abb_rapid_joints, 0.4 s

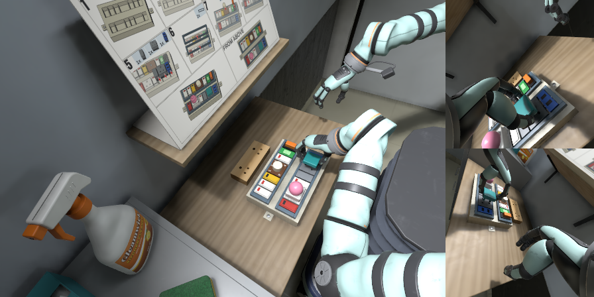R joints 19 64 -35 127 69 -63 27, 373 -206 121, 0 0 -100, 71 71 0, 43, tips 13 11 104, 18 68 105, 4 67 105. L joints 31 14 -63 115 39 -126 115, 345 -11 87, 0 0 -100, -100 0 0, 35, tips 13 -15 104, 17 -62 105, 3 -62 105. Torso joints 291. Base. Camera 269 408 671, 43 -44 -79, -82 -56 -14
T_ROB_R: MoveAbsJ [18.6,63.9,-34.9,127.0,69.2,-62.8,27.1], vmax, fine, tool0;
T_ROB_R: g_MoveTo 43.4;
T_ROB_R: Set_thumb [12.8,11.4,104.3];
T_ROB_R: Set_index [17.6,67.5,105.3];
T_ROB_R: Set_middle [3.5,67.1,105.0];
T_ROB_L: MoveAbsJ [31.1,14.1,-62.7,115.3,39.0,-126.4,115.5], vmax, fine, tool0;
T_ROB_L: g_MoveTo 34.5;
T_ROB_L: Set_thumb [12.6,-15.0,104.4];
T_ROB_L: Set_index [17.3,-61.9,105.1];
T_ROB_L: Set_middle [2.9,-62.4,105.0];
Set_torso [290.7];
Set_base [0.0,0.0,0.0];

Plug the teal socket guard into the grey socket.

T_ROB_R: g_MoveTo 43.6;
T_ROB_R: Set_thumb [12.9,11.1,104.3];
T_ROB_R: Set_index [17.9,67.0,105.3];
T_ROB_R: Set_middle [3.5,67.3,105.0];
T_ROB_L: MoveAbsJ [31.3,14.2,-63.3,114.5,38.3,-125.2,115.4], vmax, fine, tool0;
T_ROB_L: g_MoveTo 19.6;
T_ROB_L: Set_thumb [13.9,-35.8,99.4];
T_ROB_L: Set_index [16.9,-47.6,101.5];
T_ROB_L: Set_middle [3.2,-55.2,103.2];
